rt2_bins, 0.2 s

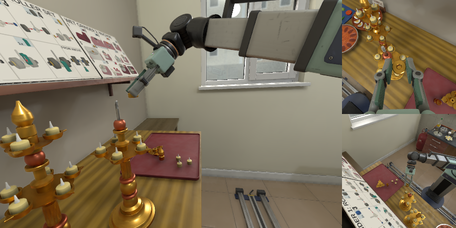R 655 -282 368, 60 43 -67, 58 -82 0, 27. Camera 474 121 403, 19 -95 -25, -98 -18 -6

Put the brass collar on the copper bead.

0 135 150 131 128 128 128 208
